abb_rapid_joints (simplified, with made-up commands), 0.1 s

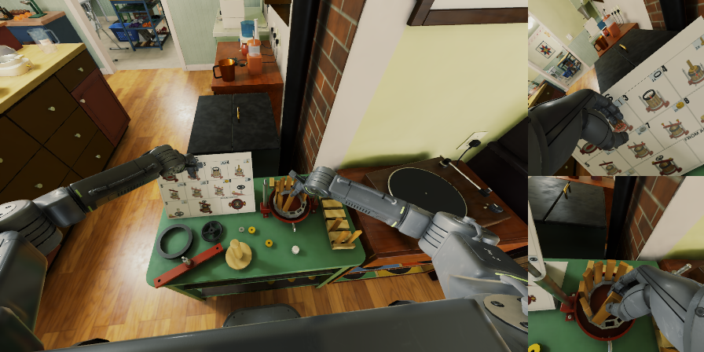R joints 37 45 -62 101 33 -62 95, 516 -159 176, -3 47 -88, 84 -47 -28, 6, tips 13 31 104, 20 49 105, 5 49 105, -8 35 47, -18 35 43. L joints 63 43 -83 87 39 -53 63, 612 208 227, 1 -5 -100, -100 -6 -1, 20, tips 12 -23 105, 20 -55 106, 5 -56 105, -8 -33 56, -18 -33 50. Torso joints 864. Base. Head -6 52. Camera 130 -8 787, 62 -6 -78, -10 -99 0
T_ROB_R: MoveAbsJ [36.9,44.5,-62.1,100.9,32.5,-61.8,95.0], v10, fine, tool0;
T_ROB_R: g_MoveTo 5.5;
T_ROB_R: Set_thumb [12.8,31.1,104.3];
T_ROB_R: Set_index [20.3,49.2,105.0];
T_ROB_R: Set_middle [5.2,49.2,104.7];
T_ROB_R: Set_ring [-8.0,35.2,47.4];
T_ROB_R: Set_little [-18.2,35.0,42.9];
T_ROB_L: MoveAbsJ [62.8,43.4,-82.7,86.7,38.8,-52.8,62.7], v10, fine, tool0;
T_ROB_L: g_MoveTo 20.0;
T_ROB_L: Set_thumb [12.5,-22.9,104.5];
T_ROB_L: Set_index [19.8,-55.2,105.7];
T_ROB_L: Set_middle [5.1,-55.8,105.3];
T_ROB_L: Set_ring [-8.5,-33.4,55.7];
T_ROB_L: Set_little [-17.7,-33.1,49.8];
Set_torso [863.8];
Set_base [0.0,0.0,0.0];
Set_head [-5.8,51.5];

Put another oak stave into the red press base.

T_ROB_R: MoveAbsJ [36.5,44.0,-61.8,100.8,31.8,-63.1,97.0], v20, fine, tool0;
T_ROB_R: g_MoveTo 0.0;
T_ROB_R: Set_thumb [14.4,42.0,100.3];
T_ROB_R: Set_index [19.3,44.4,103.5];
T_ROB_R: Set_middle [5.3,43.5,101.9];
T_ROB_R: Set_ring [-8.0,35.3,47.3];
T_ROB_R: Set_little [-17.7,34.2,43.5];
T_ROB_L: g_MoveTo 20.3;
T_ROB_L: Set_thumb [12.6,-23.0,104.5];
T_ROB_L: Set_index [19.5,-54.5,105.7];
T_ROB_L: Set_middle [5.1,-55.7,105.4];
T_ROB_L: Set_little [-17.4,-33.1,50.0];
